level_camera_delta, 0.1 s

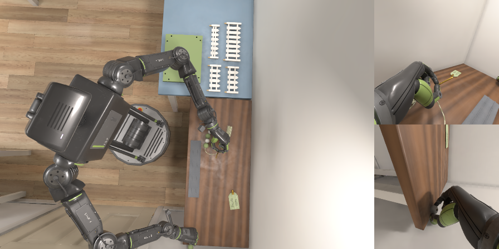R 28 1244 -488, 15 69 -71, 98 0 21, 10, tips 15 29 124, 15 65 125, 7 44 70, -9 40 62, -21 39 56. L 168 1147 -18, -7 63 -78, -91 27 30, 0, tips 18 -37 106, 20 -51 108, 6 -45 63, -10 -43 56, -22 -42 51. Base. Camera 1263, 0 99 11, 100 0 0

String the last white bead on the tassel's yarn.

R500500500500500500490t501507499i501494499m500500497r500500497l500500498 Lt501492496i502509493m500501501r500500500l500500500 B500500500
